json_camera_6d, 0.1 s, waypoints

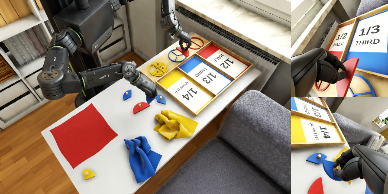R 21 -12 1021, 5 58 81, 97 17 -18, 3, tips 13 33 104, 20 48 105, 4 49 105, -9 36 47, -18 35 43. L 227 -284 1219, 5 59 81, -100 5 2, 3, tips 13 -33 104, 20 -47 106, 4 -49 105, -9 -36 47, -18 -35 43. Base. Camera 926, -5 -58 -81
{"right": {"position": [0.021, -0.012, 1.021], "rotation": [0.237, -0.796, 0.557, 0.970, 0.166, -0.176], "gripper": 0.003, "thumb": [0.013, 0.033, 0.104], "index": [0.020, 0.048, 0.105], "middle": [0.004, 0.049, 0.105], "ring": [-0.009, 0.036, 0.047], "little": [-0.018, 0.035, 0.043]}, "left": {"position": [0.227, -0.284, 1.219], "rotation": [0.025, 0.809, -0.588, -0.999, 0.048, 0.024], "gripper": 0.003, "thumb": [0.013, -0.033, 0.104], "index": [0.020, -0.047, 0.106], "middle": [0.004, -0.049, 0.105], "ring": [-0.009, -0.036, 0.047], "little": [-0.018, -0.035, 0.043]}, "base": [0.000, 0.000, 0.000]}

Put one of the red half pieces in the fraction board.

{"right": {"position": [0.021, -0.012, 1.021], "rotation": [0.238, -0.796, 0.557, 0.970, 0.166, -0.176], "gripper": 0.000, "thumb": [0.013, 0.044, 0.100], "index": [0.019, 0.043, 0.103], "middle": [0.005, 0.042, 0.102], "ring": [-0.008, 0.034, 0.048], "little": [-0.018, 0.034, 0.043]}, "left": {"position": [0.261, -0.333, 1.265], "rotation": [0.128, 0.804, -0.581, -0.991, 0.132, -0.037], "gripper": 0.000, "thumb": [0.014, -0.044, 0.101], "index": [0.019, -0.041, 0.103], "middle": [0.005, -0.043, 0.102], "ring": [-0.008, -0.035, 0.048], "little": [-0.018, -0.035, 0.043]}, "base": [0.000, 0.001, 0.001]}
